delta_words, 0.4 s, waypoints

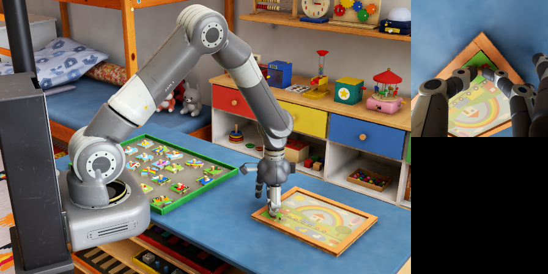R 194 807 1334, 0 100 0, -3 0 100, 6, tips 0 -16 176, 30 95 176, 0 14 178, -30 95 176. Base. Camera 845, -1 39 92, 100 2 0

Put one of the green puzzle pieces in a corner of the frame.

R left 1 down 1 away 1 close 6t500502499i500500500m500495499r500500500
